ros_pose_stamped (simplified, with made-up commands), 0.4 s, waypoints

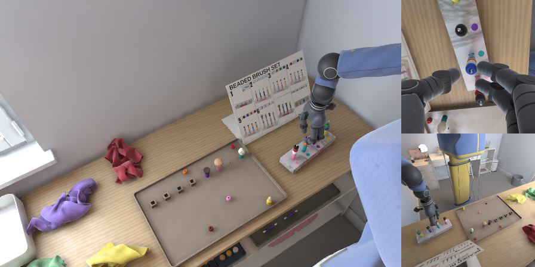R 542 -606 154, 4 -1 -100, -93 37 -4, 24, tips 0 -24 177, 15 23 178, -15 22 178. Base. Camera 133 215 1258, 50 -36 -79, -64 -77 -6
pose: {position: {x: 0.5415, y: -0.6059, z: 0.1543}, orientation: {x: -0.562, y: 0.827, z: -0.015, w: 0.014}}
gripper: {position: 0.0237}
thumb: {thumb_x: 0.0000, thumb_y: -0.0237, thumb_z: 0.1767}
index: {index_x: 0.0152, index_y: 0.0225, index_z: 0.1780}
middle: {middle_x: -0.0152, middle_y: 0.0225, middle_z: 0.1777}
base: {forward: 0.0000, left: 0.0000, turn_left: 0.000}

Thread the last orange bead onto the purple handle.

pose: {position: {x: 0.5776, y: -0.5452, z: 0.1684}, orientation: {x: -0.503, y: 0.864, z: -0.012, w: 0.013}}
thumb: {thumb_x: 0.0000, thumb_y: -0.0234, thumb_z: 0.1766}
index: {index_x: 0.0152, index_y: 0.0229, index_z: 0.1781}
middle: {middle_x: -0.0152, middle_y: 0.0232, middle_z: 0.1777}
base: {forward: 0.0000, left: -0.0001, turn_left: -0.001}
